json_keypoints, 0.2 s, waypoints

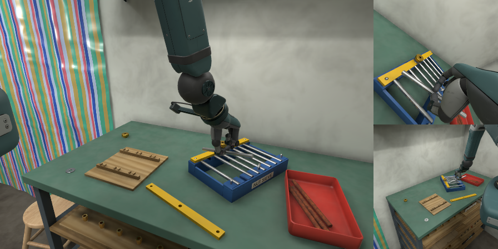R 442 -389 98, -1 -8 -100, 74 -67 4, 0, tips 17 36 107, 20 55 108, 6 45 62. Base. Camera -112 -331 393, 93 8 -36, 9 -100 0
{"arm": {"points": [443.8, -379.8, 218.0, 434.9, -382.2, 98.0, 449.8, -395.6, 98.8], "thumb": [17.2, 35.7, 107.1], "index": [19.8, 54.9, 108.5], "middle": [6.4, 44.8, 62.5]}, "base": [0.0, 0.0, 0.000]}

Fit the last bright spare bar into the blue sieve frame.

{"arm": {"points": [435.1, -391.1, 189.9, 425.9, -394.7, 69.8, 441.0, -408.7, 70.8], "thumb": [19.7, 47.8, 100.1], "index": [20.7, 45.1, 101.6], "middle": [6.3, 44.7, 63.1]}, "base": [0.1, 0.0, 0.001]}
